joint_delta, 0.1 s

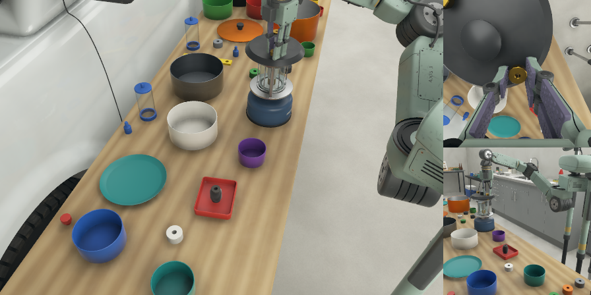R joints 63 119 -75 86 -61 105 124, 708 -108 282, 0 0 -100, -100 5 0, 24. Torso joints 615. Base. Camera 108 636 847, 52 -47 -71, -67 -74 -1

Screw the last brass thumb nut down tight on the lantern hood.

R504514486500514487777498 T499 B500500500
